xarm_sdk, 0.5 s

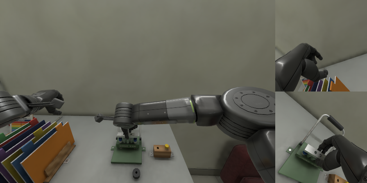R 553 66 108, 1 -1 -100, 100 -1 1, 17, tips 15 31 124, 24 63 125, 5 63 125, -10 43 56, -22 42 51. L 544 365 274, 53 17 -83, -79 -24 -56, 22, tips 15 -21 124, 15 -72 126, 6 -43 74, -10 -40 66, -21 -39 60. Base. Camera 186 4 488, 93 2 -36, 2 -100 0
right.set_servo_cartesian([552.9, 65.9, 107.6, 179.7, 0.8, 89.4])
right.set_gripper_position(151)
right.move_thumb(14.5, 31.3, 123.9)
right.move_index(23.7, 63.2, 125.0)
right.move_middle(5.2, 63.5, 124.8)
right.move_ring(-10.4, 43.1, 55.9)
right.move_little(-22.1, 41.7, 50.7)
left.set_servo_cartesian([543.8, 365.5, 273.7, -145.9, 0.3, -73.2])
left.set_gripper_position(191)
left.move_thumb(14.8, -21.3, 124.2)
left.move_index(15.1, -72.1, 125.5)
left.move_middle(6.2, -43.5, 73.8)
left.move_ring(-9.6, -39.9, 66.1)
left.move_little(-21.3, -39.1, 59.6)
base.move(0.0, 0.0, 0.0)

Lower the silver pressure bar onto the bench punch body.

right.set_servo_cartesian([553.3, 65.4, 91.1, 179.0, 1.1, 89.3])
right.set_gripper_position(159)
right.move_thumb(14.3, 30.0, 124.0)
right.move_index(23.7, 64.3, 125.1)
right.move_middle(5.4, 64.2, 124.8)
right.move_ring(-10.8, 42.6, 55.7)
right.move_little(-21.3, 40.9, 51.3)
left.set_servo_cartesian([543.8, 365.8, 273.6, -146.0, 0.3, -73.2])
left.set_gripper_position(194)
left.move_thumb(14.9, -21.0, 124.9)
left.move_index(14.9, -72.5, 125.5)
left.move_middle(6.2, -43.5, 73.9)
left.move_ring(-9.7, -39.9, 66.2)
left.move_little(-21.1, -38.3, 59.0)
